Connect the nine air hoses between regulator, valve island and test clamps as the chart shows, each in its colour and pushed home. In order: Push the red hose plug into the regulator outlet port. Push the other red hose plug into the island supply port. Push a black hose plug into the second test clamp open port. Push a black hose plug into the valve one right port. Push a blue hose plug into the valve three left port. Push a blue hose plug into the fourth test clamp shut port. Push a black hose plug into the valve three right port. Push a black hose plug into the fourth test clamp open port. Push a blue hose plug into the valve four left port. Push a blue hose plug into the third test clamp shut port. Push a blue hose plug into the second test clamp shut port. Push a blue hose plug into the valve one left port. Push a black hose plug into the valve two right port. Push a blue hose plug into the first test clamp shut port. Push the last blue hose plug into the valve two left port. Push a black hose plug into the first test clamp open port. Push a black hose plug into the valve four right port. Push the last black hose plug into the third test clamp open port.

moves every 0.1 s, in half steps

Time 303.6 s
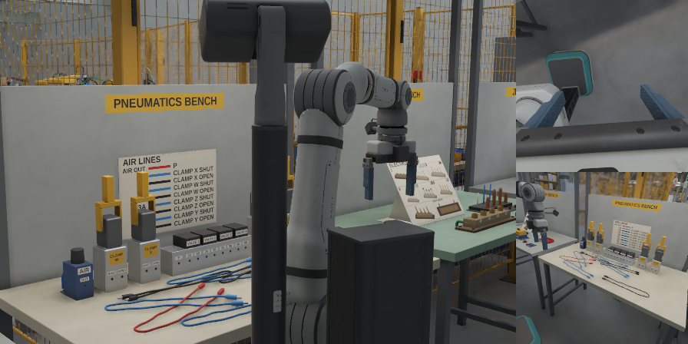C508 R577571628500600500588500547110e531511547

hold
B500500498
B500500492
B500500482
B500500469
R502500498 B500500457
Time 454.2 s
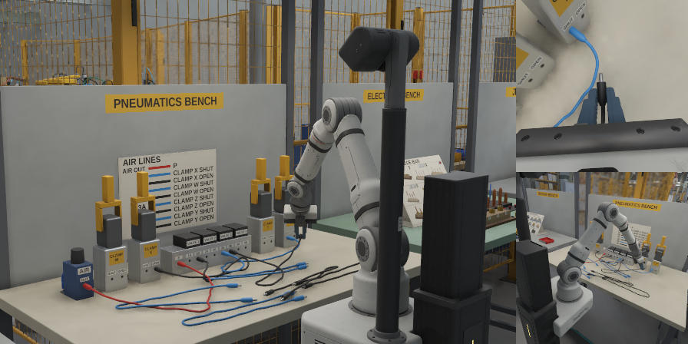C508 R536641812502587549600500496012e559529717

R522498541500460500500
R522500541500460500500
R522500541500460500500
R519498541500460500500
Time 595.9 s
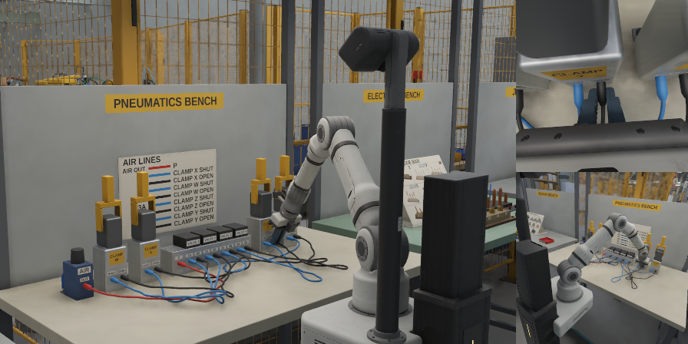C508 R513650825466586537574500568012e557543732

hold
hold
hold
R501496499
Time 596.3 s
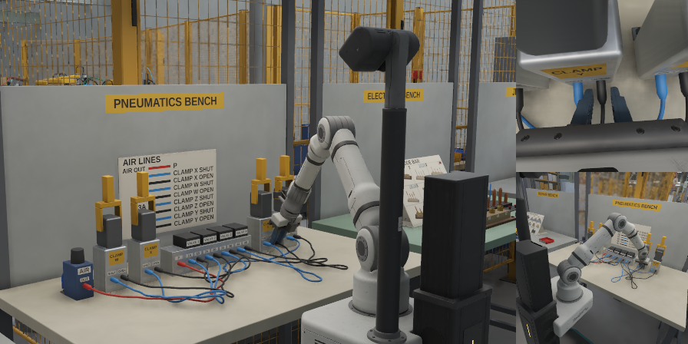C508 R513650824466586537574500568024e557543732

R504480496
R508460491
R511434483
R509418470
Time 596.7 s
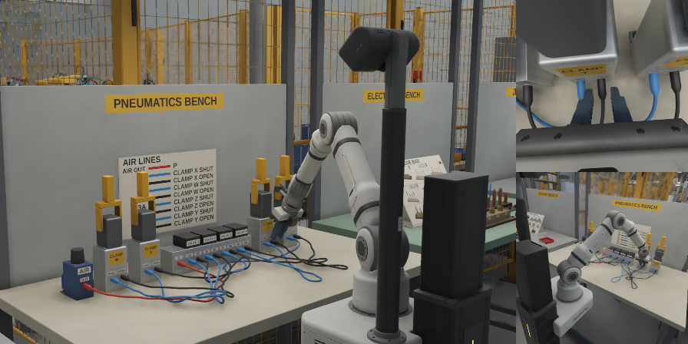C508 R514642822466586537574500568024e558539728

R495418451499500499500
R479428432497500497500
R466440420496500496500
R463446414494500497500
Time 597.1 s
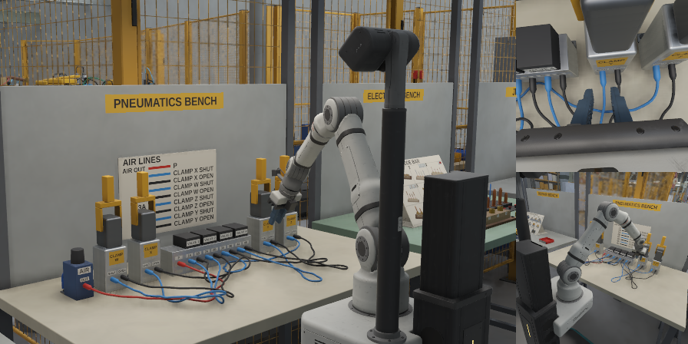C508 R511627810467587536574500568024e559528714

R462448413494498497500
R460446414496498496500
R459446413496500496500
R460446412496500496500
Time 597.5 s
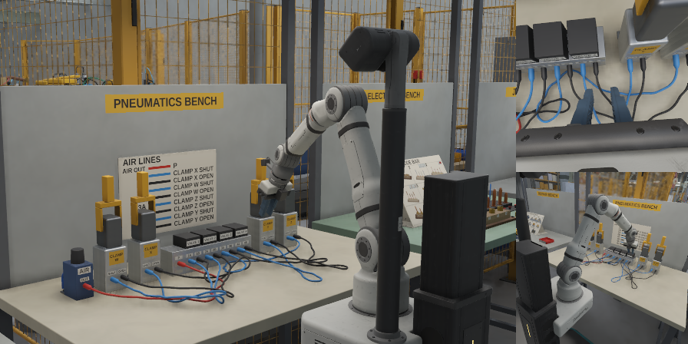C508 R503616791469589534573500568024e560520699

R460448412
R459448413494498497500
R459448413494500497500
R460446414496500496500
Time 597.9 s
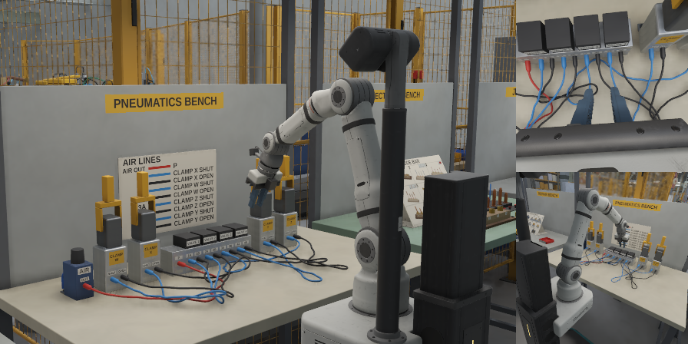C508 R495605773471591531573500568024e562515686

R460446414496500496500
R460446414
R459448413494498497500
R460448414494498497500
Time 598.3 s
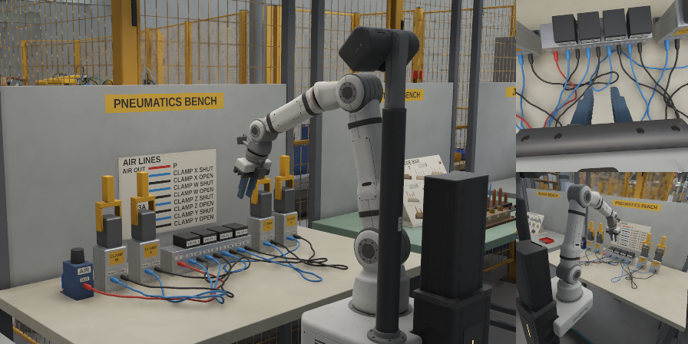C508 R487594755474592529573500568024e565512676

R462452421
R468458430497500497500
R476468447
R482478466
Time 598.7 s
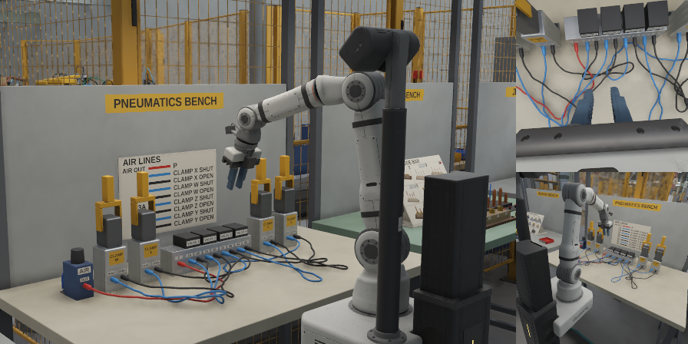C508 R480585740475593527573499568024e568511670

R491490483497500500500
hold
hold
hold
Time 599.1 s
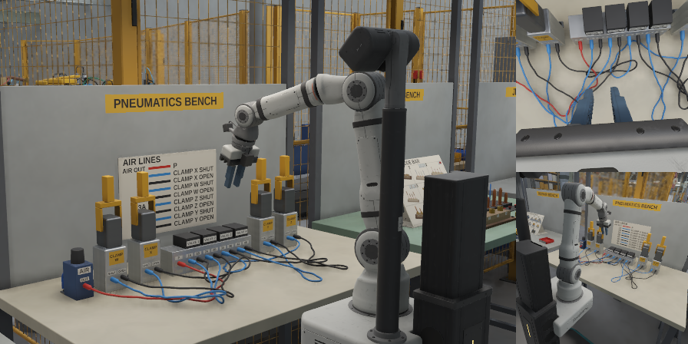C508 R479584738475593526573500568024e568511670

hold
hold
hold
hold
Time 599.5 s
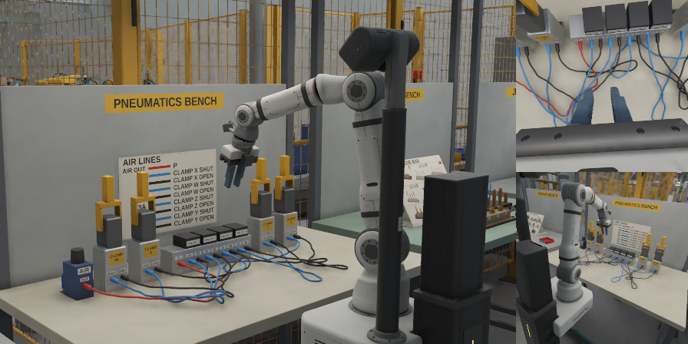C508 R479584738475593526573500568024e568511670

hold
hold
hold
hold
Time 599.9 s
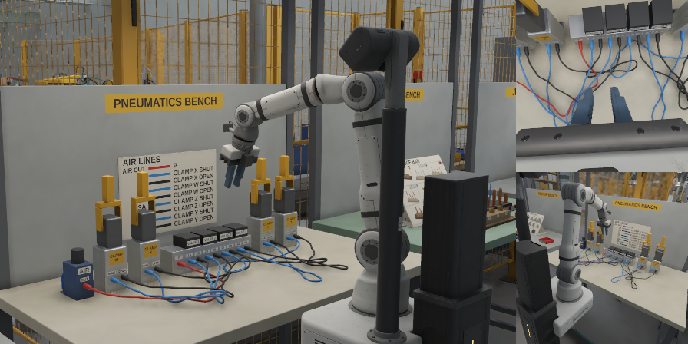C508 R479584738475593526573500568024e568511670

done
